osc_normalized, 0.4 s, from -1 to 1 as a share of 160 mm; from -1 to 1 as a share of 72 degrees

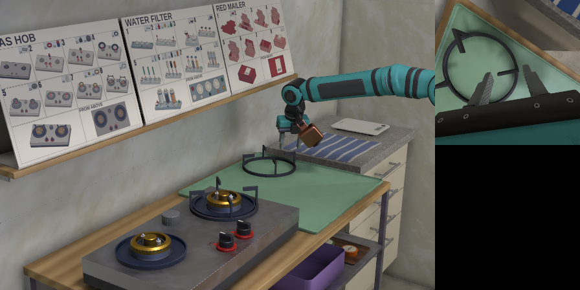R 844 -153 87, 16 -19 -97, -77 -64 0, 55. Camera -75 1906 831, 49 -81 -31, -86 -51 0

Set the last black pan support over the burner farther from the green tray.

[0.006, -0.002, -0.081, 0.000, 0.000, 0.000, -0.05]
